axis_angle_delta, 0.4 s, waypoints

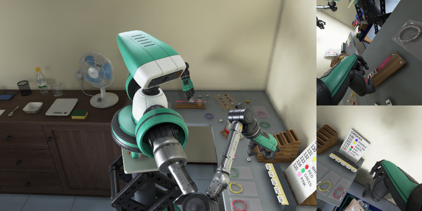R 389 -320 317, 1 1 -100, 97 -26 0, 17, tips 17 24 106, 17 69 108, 6 43 74, -10 40 66, -21 39 60. L 382 564 66, 30 -7 -95, 29 96 2, 16, tips 17 -25 106, 17 -69 108, 7 -43 74, -10 -40 66, -22 -39 59. Base. Camera -112 -980 1022, 15 83 -53, 98 -19 -3

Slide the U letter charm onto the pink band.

right position: 0.0 0.0 0.0; rotation: -0.16 -0.75 -0.64 0.7; gripper: 1.6; thumb: 0.0 0.0 0.0; index: 0.1 -0.1 0.0; middle: 0.0 0.0 0.0; ring: 0.0 0.0 0.0; little: 0.0 0.0 0.0
left position: 2.3 1.5 1.1; rotation: 0.01 0.13 0.99 28.2; gripper: 1.7; thumb: 0.0 0.0 0.0; index: 0.0 0.0 0.0; middle: 0.0 0.0 0.0; ring: 0.0 0.0 0.0; little: 0.0 0.0 0.0
base: 0.0 0.0 -0.1
